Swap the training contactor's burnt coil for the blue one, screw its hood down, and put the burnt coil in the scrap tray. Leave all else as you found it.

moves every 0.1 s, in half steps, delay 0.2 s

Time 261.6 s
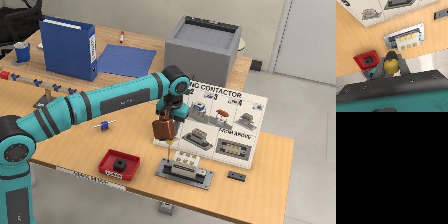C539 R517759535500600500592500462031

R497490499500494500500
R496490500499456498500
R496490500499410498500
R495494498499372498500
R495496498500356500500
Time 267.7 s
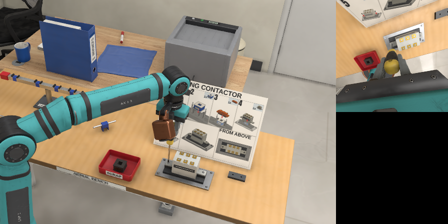C539 R517759535500600500592500461031

R496490500499454498500
R496490500499408498500
R493494499499372498500
R495496498500356500500
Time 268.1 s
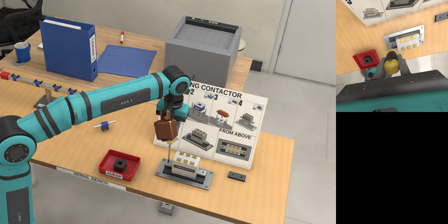C539 R517758535500600500598500479031

R495496498500350500500
R495496498500348500500
R495496498499348498500
R497496497501348497500
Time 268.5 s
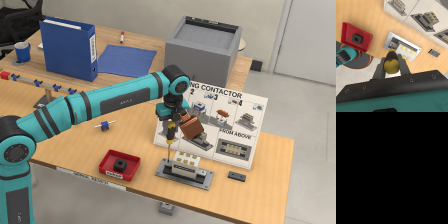C539 R517758535500600500583500555031

R497496497502348499500
R497496497500346500500
R497496497500346500500
R497498497500346500500
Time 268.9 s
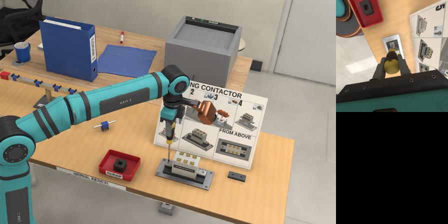C539 R517758535500600500516500599031

R499498496500348500500
R499498496500348500500
R499496498500348500500
R499496498500346500500
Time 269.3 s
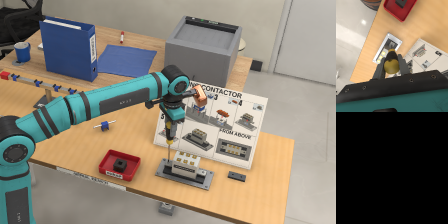C539 R517758535501600499437501578031

R499496498501346502500
R501496497501346502500
R499496498500348500500
R500496500500348500500
